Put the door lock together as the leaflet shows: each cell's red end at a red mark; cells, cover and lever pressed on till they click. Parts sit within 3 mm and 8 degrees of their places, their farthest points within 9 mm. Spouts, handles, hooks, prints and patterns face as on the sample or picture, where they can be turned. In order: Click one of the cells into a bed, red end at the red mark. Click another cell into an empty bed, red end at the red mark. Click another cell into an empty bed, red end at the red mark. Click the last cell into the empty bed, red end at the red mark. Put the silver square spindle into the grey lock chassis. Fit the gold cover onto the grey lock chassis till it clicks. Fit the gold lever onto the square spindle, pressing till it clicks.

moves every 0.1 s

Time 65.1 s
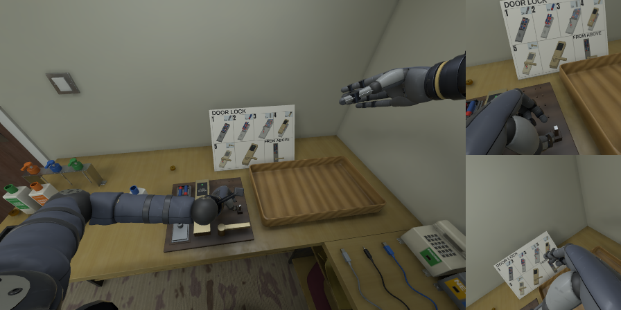C542 R563546349422552534549519585096t515488623i521606624m504606625r487607622l472604602e622573264 L501652345549587512524500403009t515470624i515436625m507456575r490460566l478461560e404598305

L510514502
L506510502500501500500
L503506501t500496500i500504500
L502504500500500500500
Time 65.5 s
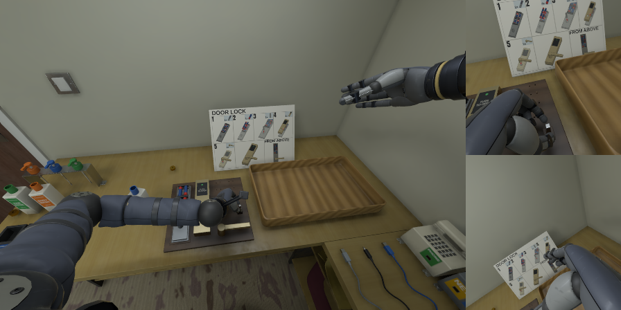C542 R563546349422552534549519585096t515488623i521606624m504606625r487607622l472604602e622573264 L504657346549587511523500403008t515470624i515437625m507456575r490460566l478461560e407601305

Lt499496500
Lt499496500i500504500
Lt500496500i501504500
Lt500496500i500504500
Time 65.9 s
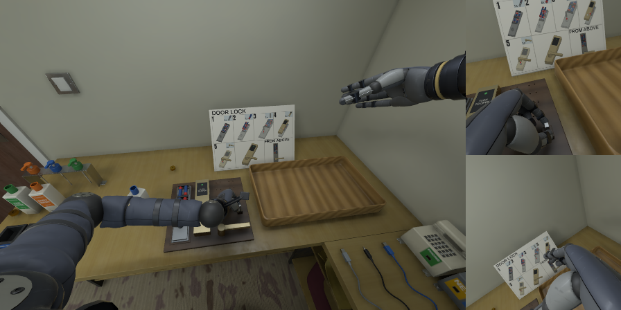C542 R563546349422552534549519585096t515488623i521606624m504606625r487607622l472604602e622573264 L504658346548587511523500403001t515465624i516442625m507456574r490460566l478461560e408601305

Lt500496500i500504500
Lt500499500i500501500
Lt501496498i501505498m500500499r500500499l500500499
Lt501491497i502509497m500500497r500500497l501500497
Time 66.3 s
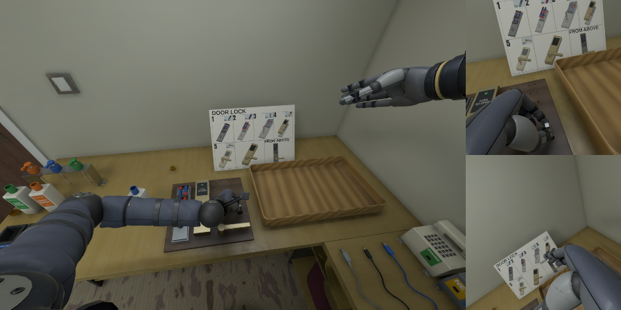C542 R563546349422552534549519585096t515488623i521606624m504606625r487607622l472604602e622573264 L504658346549587511523500403000t515464624i516443626m507456574r490460566l478461559e408601305

Li502509497
L500495500m500500497r500500497
L500489500t501491497i501509497m500500497r500500497l501499497e499493504
L497484499m500500497
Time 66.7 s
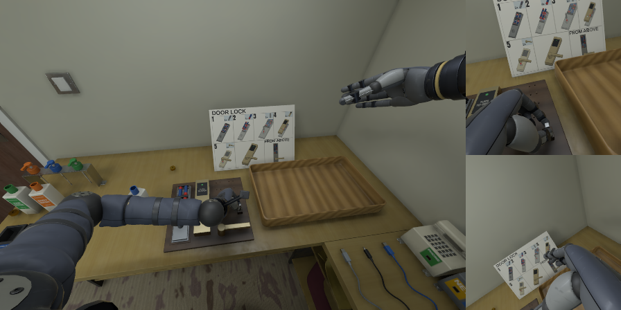C542 R563546349422552533549519585096t515488623i521606624m504606625r487607622l472604602e622573264 L504655346549587511523500403000t515462624i517444625m507456571r491460562l479461556e407600306

L493482498m500500497r500500497
L482484495m500500497r500500497l500500498
L469488491
L458493488m500500497r499499497l500500498
